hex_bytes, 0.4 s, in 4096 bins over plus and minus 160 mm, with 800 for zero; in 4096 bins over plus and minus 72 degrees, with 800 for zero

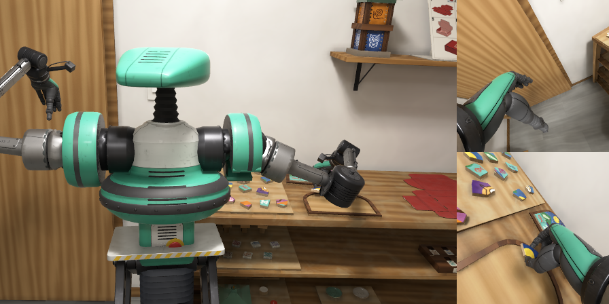R 390 637 1422, -1 100 2, -45 -2 89, 11, tips 15 28 124, 15 64 125, 7 45 63, -10 43 56, -22 42 51. L -580 353 1312, 0 100 1, 16 1 -99, 96, tips 15 12 123, 21 -106 124, 4 -106 125, -13 -107 122, -28 -104 102. Base. Camera 681, 2 33 94, 100 -5 0

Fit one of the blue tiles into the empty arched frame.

80F80D895800800800FFF800800800800800800800800800800800800800800800800800800800800800000800800800800800800800800800800800800800800800800800800
